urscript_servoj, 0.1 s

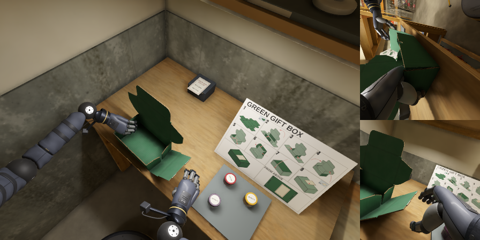R joints 21 51 -63 131 -25 -68 98, 468 -143 954, 51 24 -83, 86 -21 47, 63, tips 15 8 124, 21 86 125, 4 86 125, -13 86 122, -28 89 109. L joints 33 27 -23 70 79 -67 -122, 632 198 877, 64 -18 -75, 32 94 5, 4, tips 14 -38 123, 21 -57 124, 4 -57 124, -12 -57 121, -27 -59 109. Torso joints 772. Base. Camera 242 -206 1714, 53 20 -83, 40 -92 3
servoj([0.3703, 0.8821, -1.1047, 2.2900, -0.4316, -1.1847, 1.7145]) # right
rq_move(87) # right
set_thumb([0.015, 0.008, 0.124]) # right
set_index([0.021, 0.086, 0.125]) # right
set_middle([0.004, 0.086, 0.125]) # right
set_ring([-0.013, 0.086, 0.122]) # right
set_little([-0.028, 0.089, 0.109]) # right
servoj([0.5709, 0.4767, -0.4040, 1.2181, 1.3849, -1.1732, -2.1379]) # left
rq_move(245) # left
set_thumb([0.014, -0.038, 0.123]) # left
set_index([0.021, -0.057, 0.124]) # left
set_middle([0.004, -0.057, 0.124]) # left
set_ring([-0.012, -0.057, 0.121]) # left
set_little([-0.027, -0.059, 0.109]) # left
set_torso([0.772])
set_base([0.000, 0.000, 0.0000])

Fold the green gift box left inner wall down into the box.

servoj([0.2222, 0.7075, -1.1628, 2.1135, -0.8918, -1.2250, 1.9311]) # right
rq_move(83) # right
set_thumb([0.015, 0.007, 0.124]) # right
set_middle([0.004, 0.086, 0.126]) # right
set_little([-0.027, 0.088, 0.110]) # right
servoj([0.5619, 0.4636, -0.4027, 1.1910, 1.3898, -1.1546, -2.1797]) # left
rq_move(255) # left
set_thumb([0.018, -0.064, 0.111]) # left
set_index([0.020, -0.045, 0.119]) # left
set_middle([0.004, -0.052, 0.122]) # left
set_ring([-0.012, -0.057, 0.120]) # left
set_little([-0.027, -0.060, 0.109]) # left
set_base([0.000, 0.000, -0.0005])
